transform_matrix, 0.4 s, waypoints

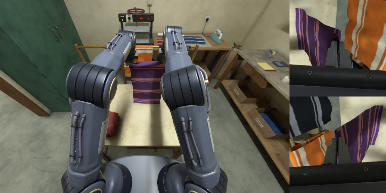R 661 -120 1219, 51 -1 -86, -86 0 -51, 3. L 661 82 1203, 51 0 -86, 86 0 51, 2. Base. Head 0 50. Camera 51 0 1599, 64 0 -77, 0 -100 0
right matrix: -0.005 -0.862 0.508 0.661 -1.000 0.002 -0.007 -0.120 0.005 -0.508 -0.862 1.219; gripper: 0.003
left matrix: -0.001 0.861 0.509 0.661 1.000 -0.001 0.004 0.082 0.004 0.509 -0.861 1.203; gripper: 0.002
base: 0.000 0.000 0.000
head: 0.000 0.872

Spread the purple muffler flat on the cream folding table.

right matrix: -0.005 -0.836 0.548 0.691 -1.000 0.002 -0.006 -0.120 0.004 -0.548 -0.836 1.247; gripper: 0.006
left matrix: -0.001 0.841 0.542 0.691 1.000 -0.002 0.004 0.082 0.004 0.542 -0.841 1.229; gripper: 0.005
head: 0.002 0.871
